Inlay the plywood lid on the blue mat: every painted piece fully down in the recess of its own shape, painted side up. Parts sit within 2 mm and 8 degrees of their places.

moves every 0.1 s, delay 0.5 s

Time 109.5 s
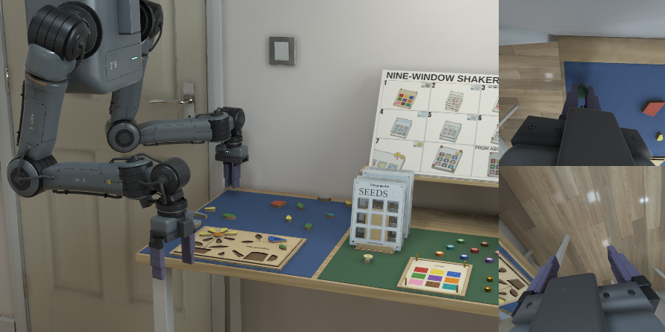C515 R461669644500600500445500416094e377622678 L490675826500600500586500448017e410623793

L507499434499517500500
L508499433499517500500
L508500433499517500500
L507500433499517500500
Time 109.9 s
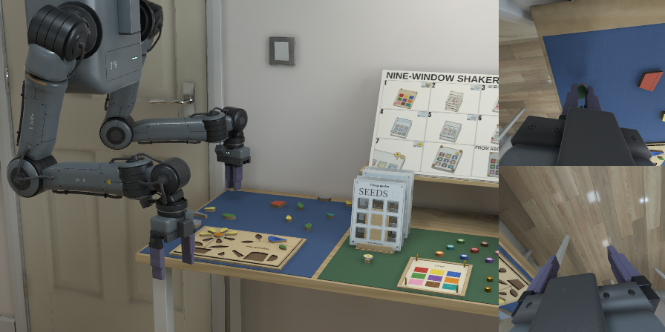C515 R461669644500600500445500416094e377622678 L491673811500600501578500438017e406622797

L507500433499517500500
L508499433499517500500
L509499433499517500500
L508500435499516499500
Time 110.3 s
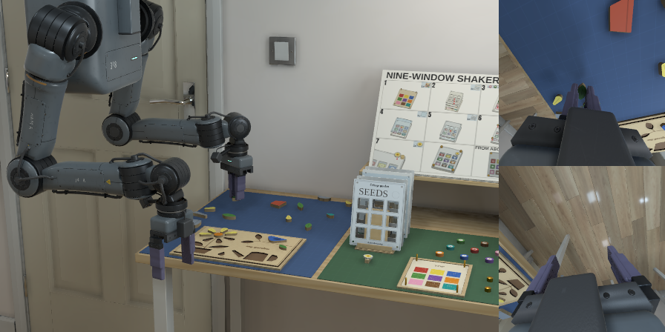C515 R461669644500600500445500416094e377622678 L495672779500600501558501418017e413622805

L507502440499515499500
L506504447499513500500
L506504457499511500500
L504505467499508500500
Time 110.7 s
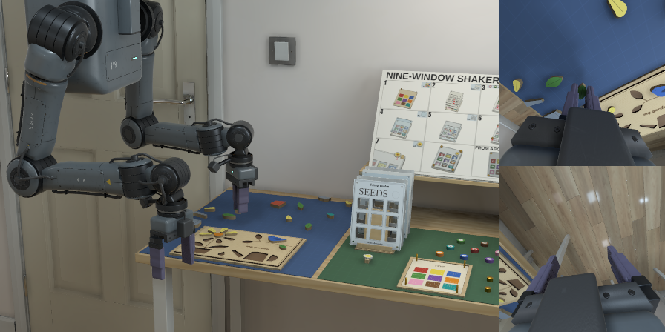C515 R461669644500600500445500416094e377622678 L497672754500600501538501407017e424624802

L502506479500505500500
L501506487500504500500
L501505494
L501505499
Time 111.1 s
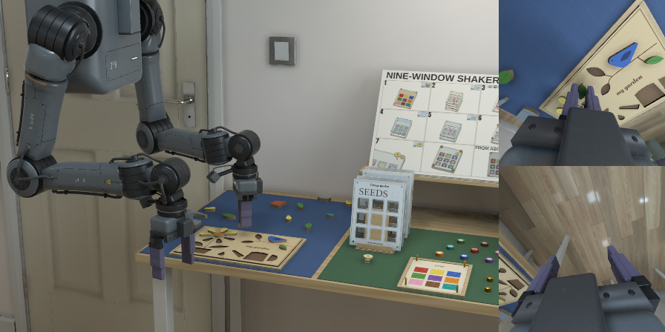C515 R461669644500600500445500416094e377622678 L500673728500600501516501401017e436625789

hold
hold
hold
L500502500500499500500
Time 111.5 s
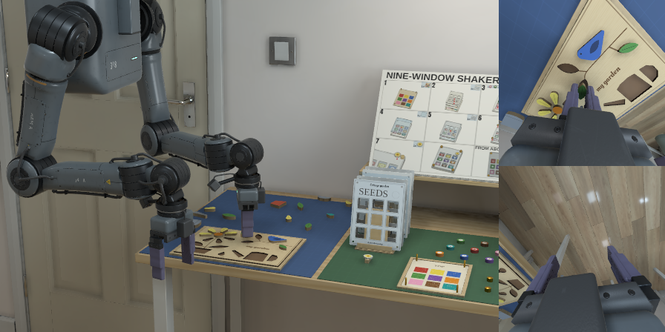C515 R461669644500600500445500416094e377622678 L502676717500600500507500400017e440625781

L499504500
L499504500500499500500
L500504501
L500505500
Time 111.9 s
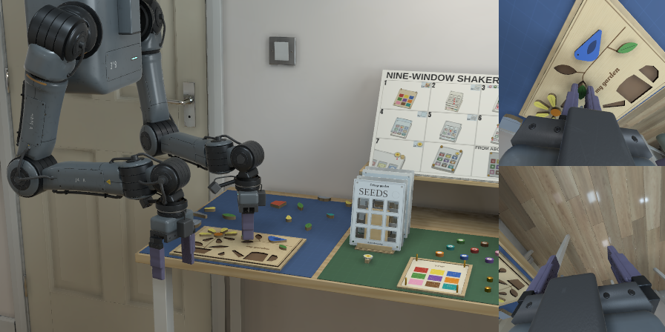C515 R461669644500600500445500416094e377622678 L502677717500600500506500400017e439625781

L500504500
L500503500
hold
hold
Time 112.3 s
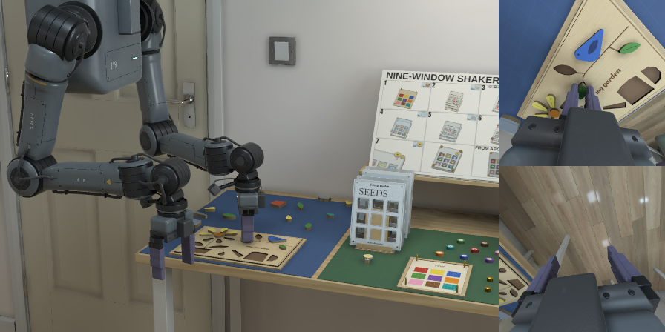C515 R461669644500600500445500416094e377622678 L502679717500600500508500400017e439625780

L500500500
hold
hold
hold
L500500500500500500510
L500500500500500500507
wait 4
L500497500
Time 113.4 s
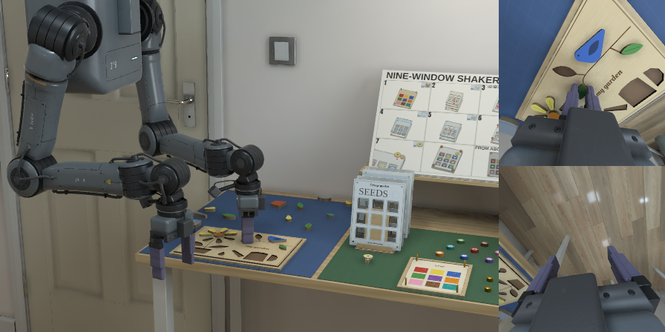C515 R461669644500600500445500416094e377622678 L502680717500600500508500400017e438625780

L500490500
L501486501
L503490505500499500500
L507494511500498499530
L511496518500496499500
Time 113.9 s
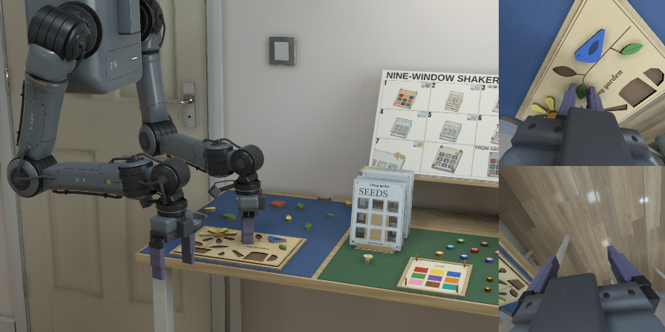C515 R461669644500600500445500416094e377622678 L502680717500600500508500400024e439625780

L516497526500494500500
L522497534500493499500
L527498542501491499500
L531498549501490498500
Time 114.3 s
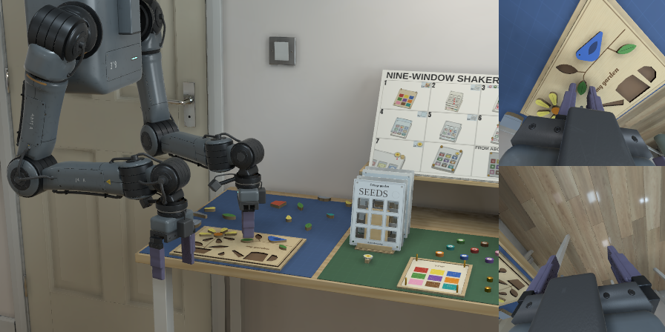C515 R461669644500600500445500416094e377622678 L503675718500600500509500400024e440625782

L534499553500489498500
L534500555501488498500
L534500555501488498500
L536500556501488498500
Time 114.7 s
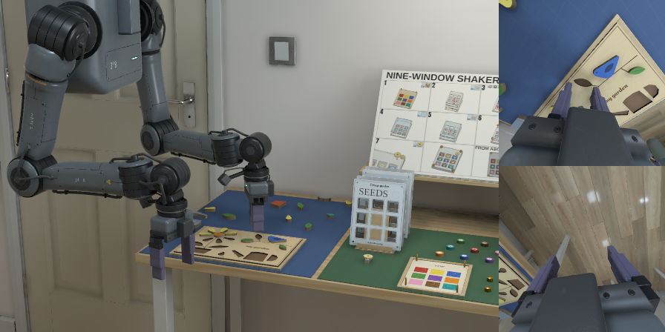C515 R461669644500600500445500416094e377622678 L511674731502600500518500402052e440625786

L536500556501488498500
L535499555501488498500
L535499555502488498500
L535500555502488498500
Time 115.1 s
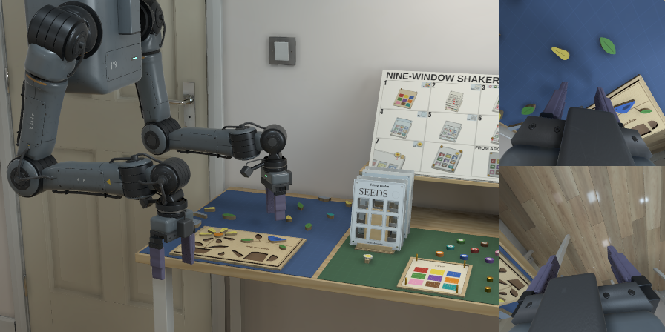C515 R461669644500600500445500416094e377622678 L525673755504600501535500406054e441625789

L533500553501489499500
L530501548501490499500
L526502541502491498500
L521503533502493498500
